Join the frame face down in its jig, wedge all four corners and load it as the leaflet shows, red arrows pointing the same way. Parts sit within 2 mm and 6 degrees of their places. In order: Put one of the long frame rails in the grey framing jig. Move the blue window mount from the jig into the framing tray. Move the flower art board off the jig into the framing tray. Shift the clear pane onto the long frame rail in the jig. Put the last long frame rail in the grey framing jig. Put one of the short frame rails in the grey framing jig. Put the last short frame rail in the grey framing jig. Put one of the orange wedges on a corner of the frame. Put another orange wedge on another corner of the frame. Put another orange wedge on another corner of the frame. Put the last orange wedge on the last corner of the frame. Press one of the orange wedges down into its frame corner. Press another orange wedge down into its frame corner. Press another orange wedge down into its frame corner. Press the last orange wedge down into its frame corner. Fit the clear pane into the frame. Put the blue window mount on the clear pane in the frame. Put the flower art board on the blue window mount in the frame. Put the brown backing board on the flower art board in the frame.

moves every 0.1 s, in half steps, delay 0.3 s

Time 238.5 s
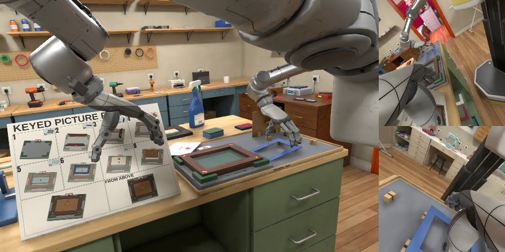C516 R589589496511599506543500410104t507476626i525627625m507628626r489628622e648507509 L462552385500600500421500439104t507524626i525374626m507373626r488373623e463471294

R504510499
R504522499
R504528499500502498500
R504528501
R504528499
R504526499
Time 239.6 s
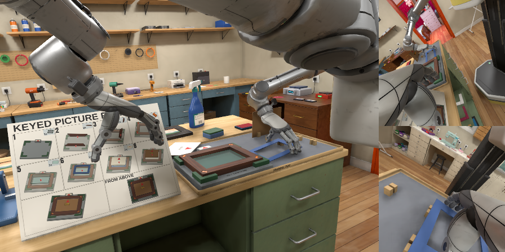C516 R590599496512599505542500409104t507476626i525627625m507628626r489628622e647512508 L463552385500600500421500439104t507524626i525374626m507373626r489373623e463471294

Rt501505502m500495503r500495504
Rt501505502i500496503m500495503r500494504
Rt500501500i500495503m500494503r500495503
Rt500498499i500501500r500494503
Rt500502500i500499500m500500499r500499500
Rt500511504i500495502m500500499r500499500
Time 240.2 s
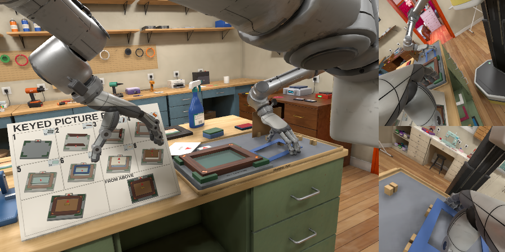C516 R590599496512599505542500409104t508481628i525624628m507622630r489623626e647512508 L462552385500600500421500439104t507524626i525374626m507373626r489373623e463471294

Rt500519505i499490503m500498499
Rt500519505i499490503m500495501r500498501
Rt500519505i499489504m500494502r500497501
Rt499518504
Rt499518504i500489504r500496501
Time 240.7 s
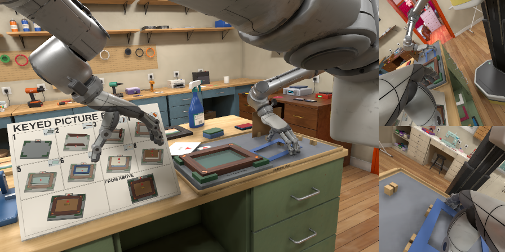C516 R590599496512599505542500409104t508482628i525622628m507621630r489622626e647512508 L462552385500600500421500439104t507524626i525374626m507373626r488373623e463471294

Rt499519504r500497501
Rt499518504
Rt499518504
R502484500t499518504e496488503
R502464500t499518504e501476504
R502438498t499518504e505462505
R499420496t499518504
R474418488t499518504
R444434474499500496500t499518504
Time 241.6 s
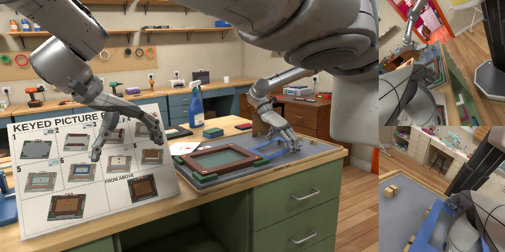C516 R590594496512599505542500409104t508483628i525622629m507620631r489622626e648507509 L462552385500600500421500439104t507524626i525374626m507373626r489373623e463471294

R418464463499500494500t499518504
R403490457499500494500t499518504
R397506456497500496500t499518504e388524496
R398510454497500496500t499518504e389520489
R400508454499502496500t499518504
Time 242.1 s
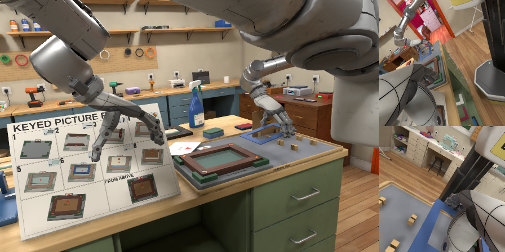C516 R577579490514599506542499409104t508483628i525622629m507620631r489622626e634504510 L463552385500600500421500439104t507524626i525374626m507373626r489373623e463471294

R400508454499502496500t499518504
R403508455500500498500t499518504
R405510457500500498500t499518504r500496501
R416508463500500498500t499518504e406514461
R433506469500500498500t499518504e424506464
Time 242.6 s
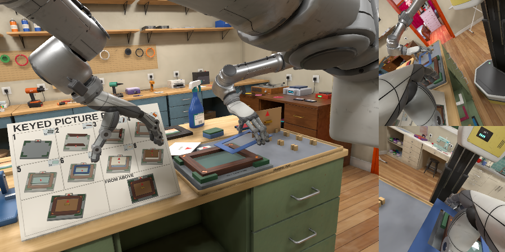C516 R550581478520598504541495409104t508483628i525622629m507620631r489622626e606510505 L462552385500600500421500439104t507524626i525374626m507373626r489373623e463470294

R461502481t499518504r500497501
Rt498518504
Rt498518504
Rt498518504
Rt498518504
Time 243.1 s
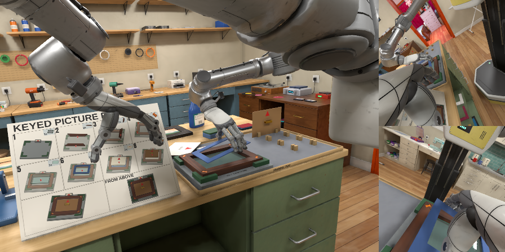C516 R532583471522597504541494409104t508483628i525622629m507620631r489622626e590512498 L462552385500600500421500439104t507524626i525374626m507373626r488373623e463471294

Rt498518504m500495501
R502500498t498518504
R500502500502500498500t498518504
R502506502t498518504
R502508500t498518504
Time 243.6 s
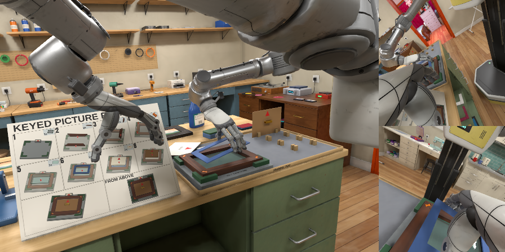C516 R532583471522598504541494409104t508483628i525622629m507620631r489622626e590512498 L462552385500600500421500439104t507524626i525374626m507373626r488373623e463471294

R502510500t498518504
R502510500500500500500t498518504i499488504
R502510502t498518504
R501504504t498518504
R501500504t498518504r501496501
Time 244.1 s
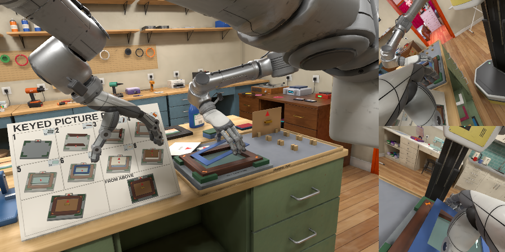C516 R532585471523597504541494409104t508483628i525622629m507620631r489622626e589514497 L462552385500600500421500439104t507524626i525374626m507373626r489373623e463471294

R500500502504500501500t498518504
R502504500t498518504
R502504498507498503500t498518504r500497501
R502506498507498503500t498518504
R502504498t498518504
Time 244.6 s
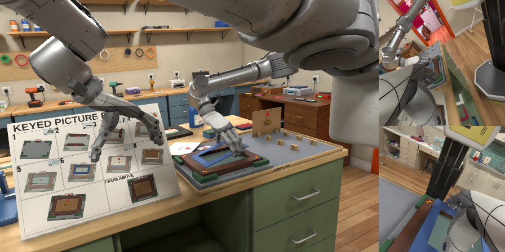C516 R532587472523597506541496409104t508483628i525622629m507620631r489622626e588515497 L462552385500600500421500439104t507524626i525374626m507373626r488373623e463471294

R501504496502500502500t498518504
R501504496t498518504
R502504498t498518504
Rt498518504
R502500498t498518504r499496502
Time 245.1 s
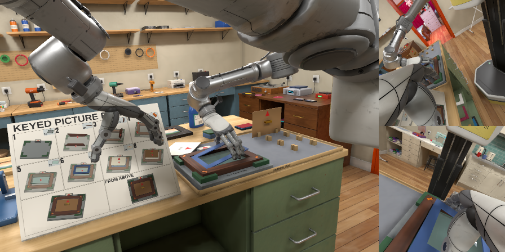C516 R531588471521597510542500409104t508483628i525622629m507620631r489622626e588515497 L462552385500600500421500439104t507524626i525374626m507373626r489373623e463471294

Rt498518504
Rt498518504
Rt499512503i499493503m500497500r500497501
Rt500503501i500498501m500499500r500499500
Rt500499500i500500499m500501500r500501499
Ri500500499
Rt500499499i500501499m500501499r500501499
Rt500499499r500501499
Rt500496499i500503498m500503497r500503498
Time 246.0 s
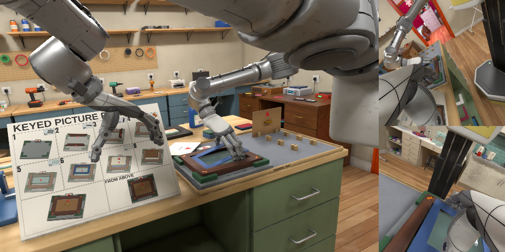C516 R531589471521597509542500409104t508481628i526623628m508622631r489623625e588515496 L462552385500600500421500439104t507524626i525374626m507373626r488373623e463471294

Ri499503498r500503498
hold
Ri499500500m499502499
Ri500499501m499502499
Rt500499500
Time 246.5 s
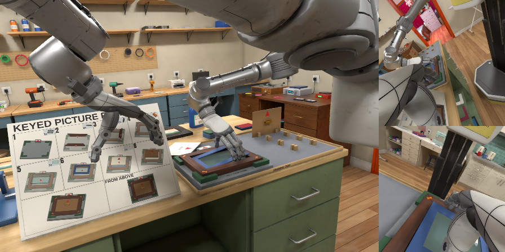C516 R531589471521597510542500409104t507477627i525627626m508624628r489626623e588515496 L462552385500600500421500439104t507524626i525374626m507373626r488373623e463471294

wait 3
R502476502500504500500t500499499i500501499m500501499r500501499
R497458507500508500500
R488464516502520502500
R483484523503532504500
R478496529503538504500e505494503
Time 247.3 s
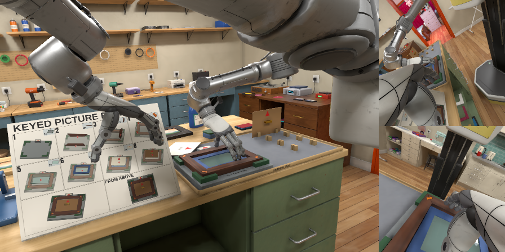C516 R531586471521597509541500409104t507476626i525626626m507627626r489627622e589513497 L462552385500600500421500439104t507524626i525374626m507373626r489373623e463471294

R478498529502540502500
R478498527504540501500
R478500527505538503500
R478500527505538505500
R478500527505538503500
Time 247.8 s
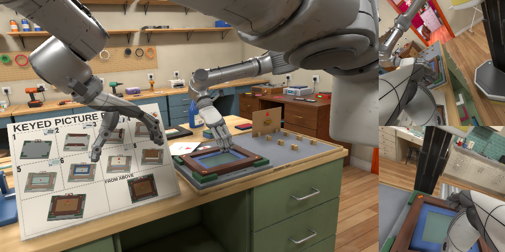C516 R525583478522597505512502401104t507476626i525627625m507628626r489628622e591511499 L462552385500600500421500439104t507524626i525374626m507373626r489373623e463470294

R478498527505538503500
R478498527503538504500e507496503
R478498527503538506500
R478498527505538503500
R480500527505538503500
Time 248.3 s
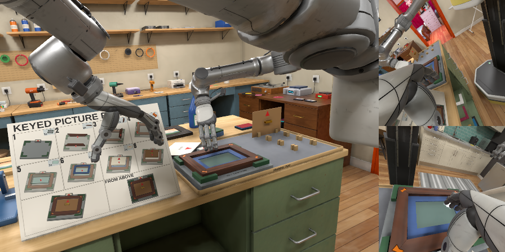C516 R518583485521598501477506403104t507476626i525627625m507628626r489628622e594511500 L462552385500600500421500439104t507524626i525374626m507373626r489373623e463470294

R478500527505540503500
R478500527505540503500
R478498527505538503500e507492503
R480498527505538505500
R478498527505538505500
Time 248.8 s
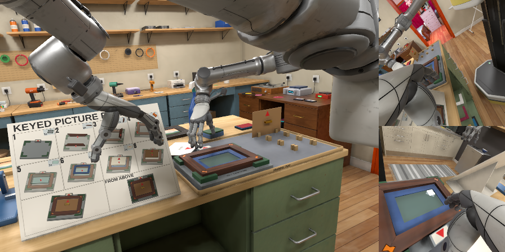C516 R511584492519598497444508418104t507476626i525627625m507628626r489628622e597511501 L462552385500600500421500439104t507524626i525374626m507373626r489373623e463470294

R479500525505538503500
R480500527505538503500
R478498527505538503500
R480500527505538503500
R479500525505538503500e498490500
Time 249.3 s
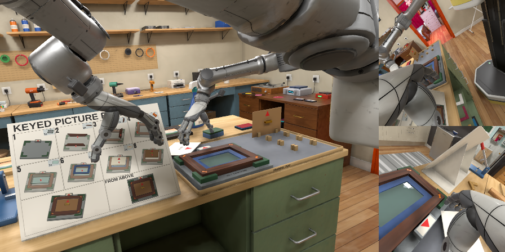C516 R504584499515599495419509442104t507476626i525627625m507628626r489628622e599509503 L462552385500600500421500439104t507524626i525374626m507373626r488373623e463471294

R479500525505538503500e494488499
R477498525505538503500
R477498525505538503500
R477500525505538503500
R478500527505540503500
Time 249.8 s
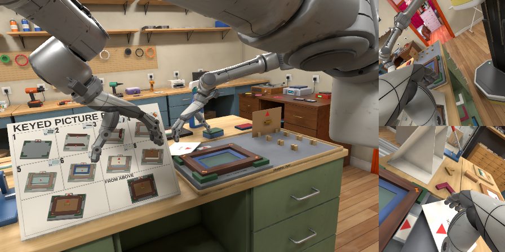C516 R498584506511599493404509474104t507476626i525627625m507628626r489628622e599506503 L462552385500600500421500439104t507524626i525374626m507373626r488373623e463470294

R480498527507540503500
R480498527507538503500
R479502525505538503500
R479508523505536503500
R486526516505526503500e474522486
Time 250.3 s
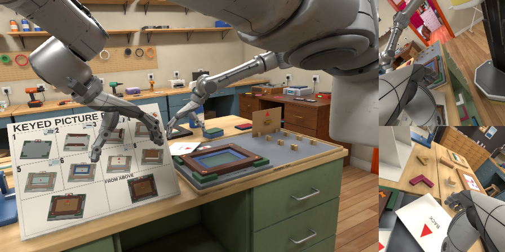C516 R491584514507600494401507510104t507476626i525627625m507628626r489628622e596505502 L462552385500600500421500439104t507524626i525374626m507373626r489373623e463470294

R493540509504514501500
R500532502502506502500
hold
hold
hold
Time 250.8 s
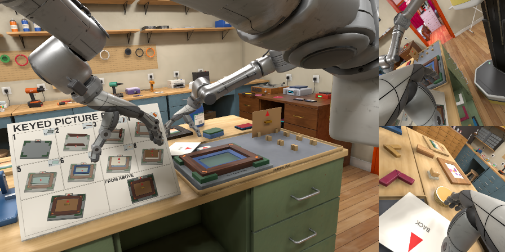C516 R486590518504600495406505532104t507476626i525627625m507628626r489628622e592510500 L462552385500600500421500439104t507524626i525374626m507373626r489373623e463470294

hold
hold
R504512499
R506524497
R506532497
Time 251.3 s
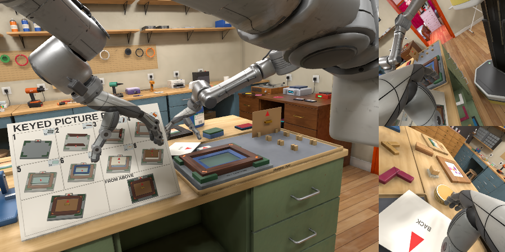C516 R486591518503600495406504533104t507476626i525627625m507628626r489628622e592510500 L462552385500600500421500439104t507524626i525374626m507373626r488373623e463470294

R504530497
R504528497
R504524497
R504514497
hold
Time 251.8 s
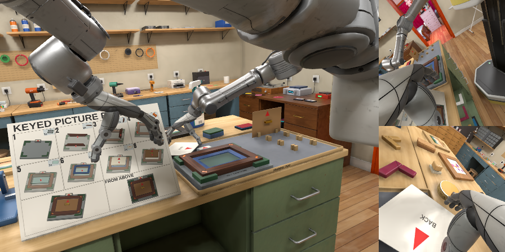C516 R486598518503600495406505533104t507476626i525627625m507628626r489628622e591516498 L462552385500600500421500439104t507524626i525374626m507373626r488373623e463470294

R504498499498502500500
Rt500502500i500499501m500499501r500499501
R504498499500500500500t501505502i500495504m500495504r500496503
Rt501505502r500496503
Rt501505503i500494504m500495504r500495503
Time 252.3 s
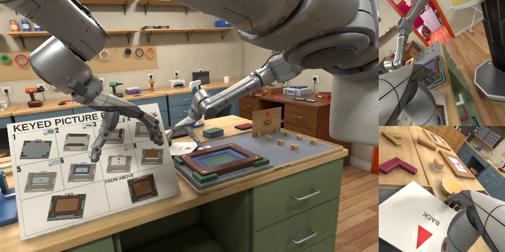C516 R486600518503600494406505533104t507476626i525627626m507627626r489628622e591517497 L462552385500600500421500439104t507524626i525374626m507373626r488373623e463470294

Rt500498499i500498501m500495503r500495503
Rm500494503r500496503
Rt500497499m500493503r500501500
Rm500494503
Rm500493503
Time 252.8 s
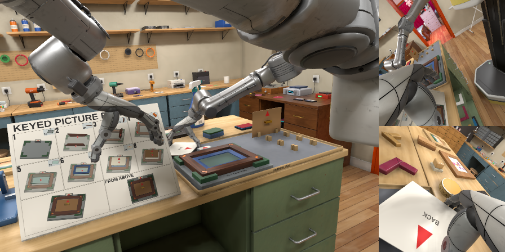C516 R486600518503600495406504533104t507478627i525622629m507621631r489621627e591517497 L462552385500600500421500439104t507524626i525374626m507373626r488373623e463470294

Rm500493503
Rt500499500m500492503
Rm500492502
Rm500491502
Rt500498499
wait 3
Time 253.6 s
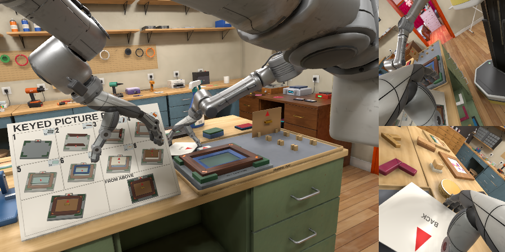C516 R486600518502600496406503533104t507473626i525622629m507617634r489623626e591517497 L462552385500600500421500439104t507524626i525374626m507373626r488373623e463470294

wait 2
Rt500506503i500496502m500496501r500498501
Rt499513505i499492503m500493501r500497501
Rt499519506i499489503m499491501r500496501
Rt499516505m499490501r500497501
Rt498516505i500491503m499490502
Rt498515505m500489502
Rt498515505
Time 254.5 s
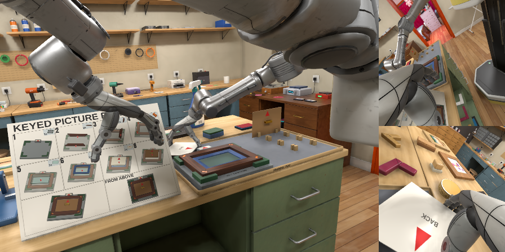C516 R486600518502600495406504533104t507478627i525618631m507616634r489619627e591517497 L462552385500600500421500439104t507524626i525374626m507373626r488373623e463470294

Rt498515505
R506502497t498515505
R506486497t498515505
R506468497t498515505
R507444491500492500500t498516505m499492501
R510434482500482502500t499515504i499493502e510454517
R515448476501472504500t500518503i499487505m500489500e516460516
R518470471501468504500t499494499i500494502m500499500r500501500e516474512
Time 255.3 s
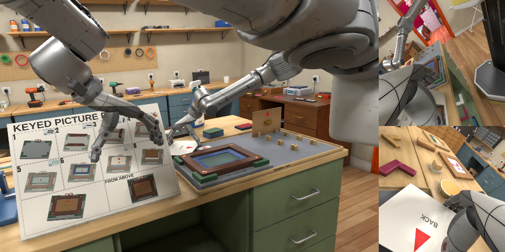C516 R487596518503600495406504533104t508486631i525612633m507608635r489619628e593513499 L462552385500600500421500439104t507524626i525374626m507373626r489373623e463470294

R513490480501476504500t499493499i501495500m500498500r500497502
R507496493t499493499i501503498m500498500
Rt500502501i500500499r500496503
R504498499500500500500i500497500m500495500r500496502
Rt501506501m500495500r500496502
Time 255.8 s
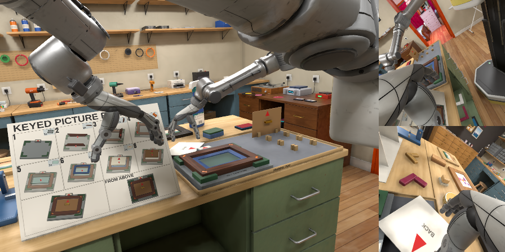C516 R489587513501600497401501512096t509490633i525601636m506603636r489618629e597507503 L462552385500600500421500439104t507524626i525374626m507373626r488373623e463471294

R504498497t501504500i500496500m500495500r499495501
Rt501503500i500496500m500495500r499495500
Rt500502500i500496500m500495500r500496500
Rt501503500i500496500m500495500r500495500
Rt500501500i500508500m500512500
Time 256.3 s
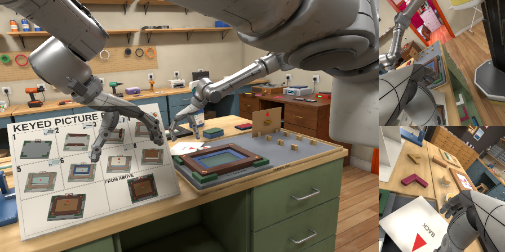C516 R489587513501600497401501512083t510497634i525598636m506594636r489611632e597507503 L462552385500600500421500439104t507524626i525374626m507373626r489373623e463471294

Rt499496500i500513500m500518500r500501500
Rt499494499r500504500
Ri500505499
hold
Ri500501500
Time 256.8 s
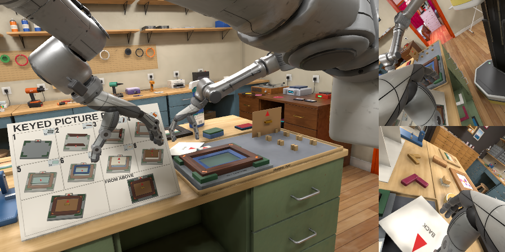C516 R489587513501600497401501512093t510496634i525606636m506605636r489607632e597507503 L462552385500600500421500439104t507524626i525374626m507373626r489373623e463471294

hold
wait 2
R505508507500514500500t500498500i500502500m500503500r500503500
R506518513498526500500t499495499i500506499m500507499r500506499
R508524515498532498500t499492497i500508497m500509497r500509497
R508522515498530498500t499489495i500512494m500510495r500509495
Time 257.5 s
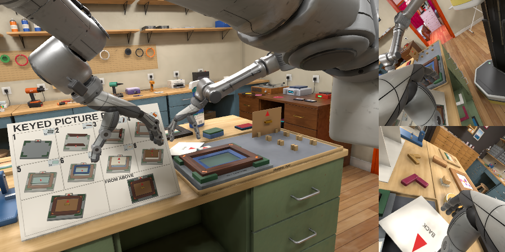C516 R489587513501600497401501512099t509493633i525609636m506608636r489609631e598508503 L462552385500600500421500439104t507524626i525374626m507373626r488373623e463471294

R505512509500520500500t499488494i500512493m500511493r500507495
Rt499490495i500512492m500510493r500507495
Rt499494497i500507494r500508495
hold
hold
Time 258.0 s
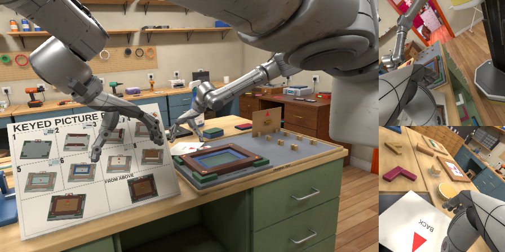C516 R490592516501600495406503535104t507479628i525622630m506623629r488621626e598513502 L462552385500600500421500439104t507524626i525374626m507373626r489373623e463471294

R504498499
hold
R506498499
hold
hold
hold
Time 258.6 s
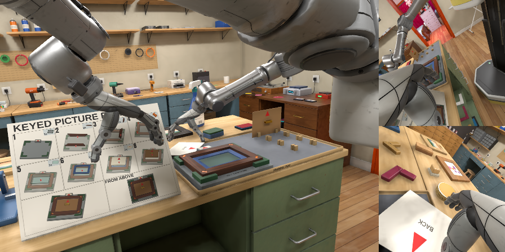C516 R490592516501600495406502535104t507476626i525627626m506628626r488628622e598513502 L462552385500600500421500439104t507524626i525374626m507373626r488373623e463471294

R502508498
R504520497
R504526497
R504526497
R504524497
R504520497
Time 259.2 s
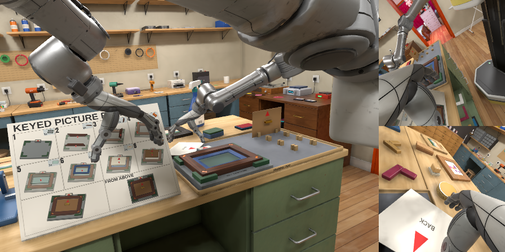C516 R490595516501600495406502535104t507476626i525628626m506628626r488628622e598515501 L462552385500600500421500439104t507524626i525374626m507373626r489373623e463471294

R504510499
R504504499
R504498499500500500500
Rt501504501i500495503m500497502r500496503
Rt501505502i500494504m500495504r500495504
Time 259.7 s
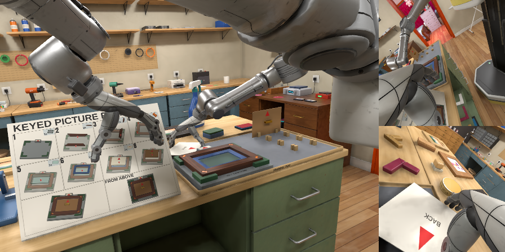C516 R490600516501600495406502535104t507476626i525628626m506628626r488628622e598519500 L462552385500600500421500439104t507524626i525374626m507373626r488373623e463471294

Rt501505502i500494504r500494504
Rt500504502i500494503m500495503r500494504
Rt500498499i500499500m500494503r500494503
Rm500495503r500499500
Rt500502501i500497501m500500499r500499500
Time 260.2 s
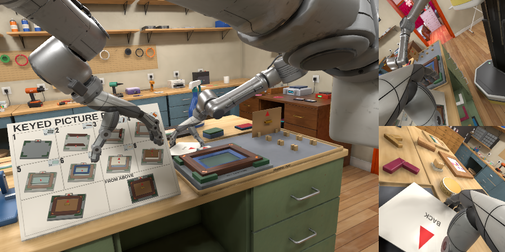C516 R490600516501600495406503535104t508480627i525623629m506623630r488623626e597518500 L462552385500600500421500439104t507524626i525374626m507373626r488373623e463471294

Rt500511504i500493503m500500499r500499500
Rt500518506i500490504m500498500r500498501
Rt500520506i499489504m500496501r500497501
Rt500521505i499487505m500493502
Rt500521505r500496501
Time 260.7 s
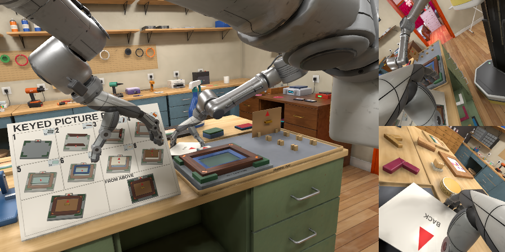C516 R491600516501600495406503535104t508480628i525621630m506620631r488621627e597518500 L462552385500600500421500439104t507524626i525374626m507373626r488373623e463471294

Rt500520505
Rt500520504
Rt500520505
Rt500520504
R502494500t499519504i499486504
R502484500t499519504
R502474500t499519504e494478503
R504466497500498500500t499519504
R505464493500494500500t499519504
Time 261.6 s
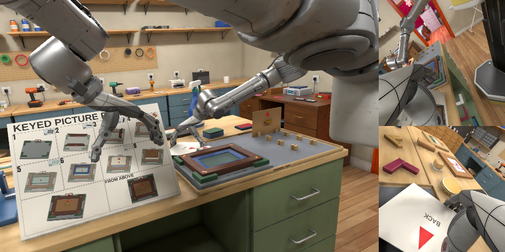C516 R490599516501600495406502535104t508482628i525621630m506620632r488621627e598518500 L462552385500600500421500439104t507524626i525374626m507373626r489373623e463471294

R507464491500492500500t499519504
R507460491500490502500t499519504
R508464487500482502500t499519504
R515474478501472504500t499519504
R518484469501464506500t499519504r500495502
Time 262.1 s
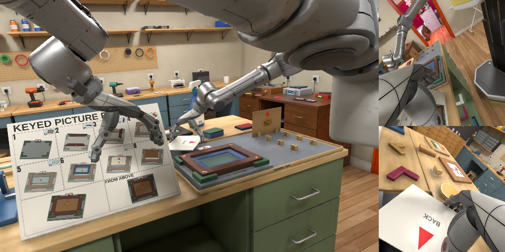C516 R491590515501600496405502530104t508482628i525621630m506620632r488621627e600511503 L462552385500600500421500439104t507524626i525374626m507373626r488373623e463470294

R518488467501462506500t499519504
R518490469501462504500t499519504
R518492469501462504500t499519504e496476503
R518492469501462506500t499519504r500494502
R516492467503462506500t499519504
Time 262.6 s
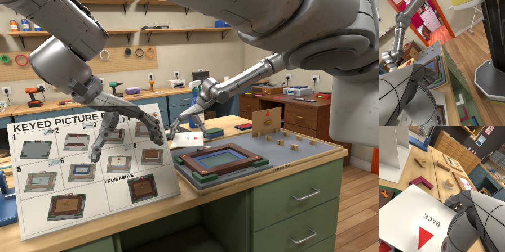C516 R494586508498600497400498499104t508482628i525621630m506620632r488621627e604505505 L462552385500600500421500439104t507524626i525374626m507373626r488373623e463470294

R518494467501460504500t499519504
R518492467501460504500t499519504m500494501
R518492469501462506500t499519504
R518492469501462506500t499519504
R518492469501462504500t499519504
